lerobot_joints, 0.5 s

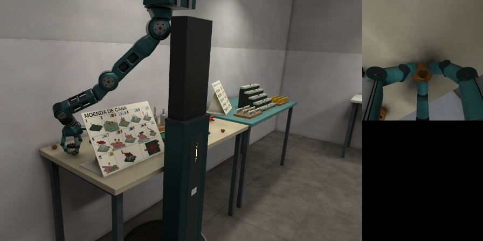R joints -50 37 27 -33 -89 -50, 393 285 22, 0 0 -100, -31 95 0, 22, tips 0 -19 151, 17 10 151, -17 10 151. Torso joints 812. Base. Camera -797 1046 576, 55 -79 -27, -82 -58 4
{"j1.pos": -50.4, "j2.pos": 37.5, "j3.pos": 27.0, "j4.pos": -32.9, "j5.pos": -88.9, "j6.pos": -49.7, "grip.pos": 15, "thumb_x.pos": 0.0, "thumb_y.pos": -19.4, "thumb_z.pos": 151.2, "index_x.pos": 17.2, "index_y.pos": 9.9, "index_z.pos": 151.2, "middle_x.pos": -16.7, "middle_y.pos": 9.7, "middle_z.pos": 150.9, "t1.pos": 812.0, "forward.pos": 0.0, "left.pos": 0.0, "turn_left.pos": 0.0}

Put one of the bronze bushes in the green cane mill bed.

{"j1.pos": -50.9, "j2.pos": 32.7, "j3.pos": 42.4, "j4.pos": -34.5, "j5.pos": -97.4, "j6.pos": -56.4, "grip.pos": 5, "thumb_x.pos": 0.0, "thumb_y.pos": 7.5, "thumb_z.pos": 134.8, "index_x.pos": -16.8, "index_y.pos": -10.0, "index_z.pos": 124.3, "middle_x.pos": 15.9, "middle_y.pos": -9.1, "middle_z.pos": 125.7, "t1.pos": 812.0, "forward.pos": 0.0, "left.pos": 0.0, "turn_left.pos": 0.0}
